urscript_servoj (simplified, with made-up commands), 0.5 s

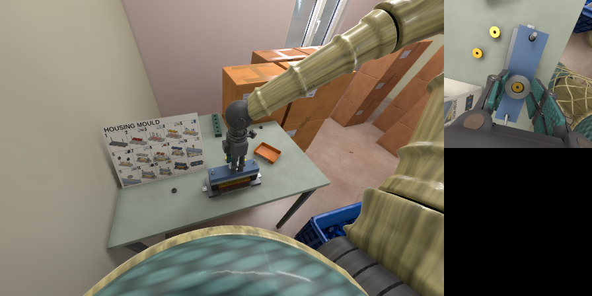R joints 145 37 36 139 113 53 -19, 480 -153 145, -1 0 -100, -100 -5 1, 45. Torso joints 575. Base. Head -13 46. Camera 129 -19 624, 68 -16 -72, -23 -97 0
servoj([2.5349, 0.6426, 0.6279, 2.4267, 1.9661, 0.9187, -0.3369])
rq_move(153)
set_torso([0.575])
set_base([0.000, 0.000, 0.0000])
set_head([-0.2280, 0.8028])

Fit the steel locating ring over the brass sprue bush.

servoj([2.5235, 0.6356, 0.6219, 2.4279, 1.9489, 0.9054, -0.3259])
rq_move(175)
set_base([0.000, 0.000, -0.0003])
